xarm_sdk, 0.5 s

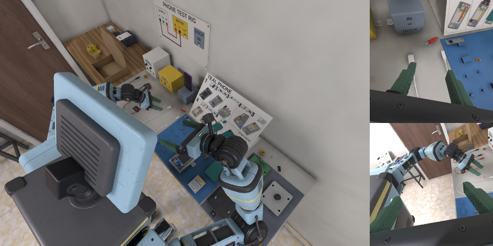R 379 -61 417, -12 93 -33, 97 4 -25, 110. L 568 275 115, 54 -41 -73, -60 -80 1, 54. Base. Camera 191 -296 945, 38 37 -85, 64 -77 -5
right.set_servo_cartesian([378.9, -61.4, 417.1, -143.0, -65.3, 57.9])
right.set_gripper_position(850)
left.set_servo_cartesian([568.5, 275.4, 115.3, 179.2, -42.7, -36.5])
left.set_gripper_position(419)
base.move(0.0, 0.0, 0.0)

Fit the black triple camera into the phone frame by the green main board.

right.set_servo_cartesian([379.1, -61.5, 417.0, -143.0, -65.3, 58.0])
left.set_servo_cartesian([576.2, 305.6, 117.9, 179.2, -42.6, -39.2])
base.move(-0.1, -0.1, 0.0)
